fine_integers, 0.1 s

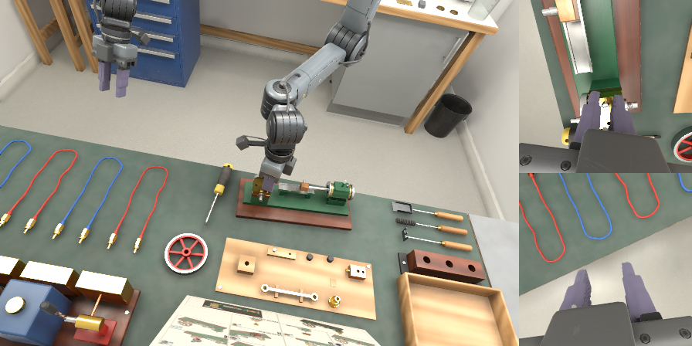R 358 -279 201, 42 0 -91, 0 -100 0, 40. L 370 191 99, 0 -1 -100, 100 2 0, 16. Base. Camera 858 270 768, -60 -14 -79, -38 92 13
35758,-27895,20100,-30643,22,-6777,3986,36987,19095,9884,21981,22397,-76,1563,0,0,0

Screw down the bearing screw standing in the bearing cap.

35740,-27991,20115,-30656,18,-6768,3986,36969,18911,9821,15997,27030,-22,1563,-6,-14,2
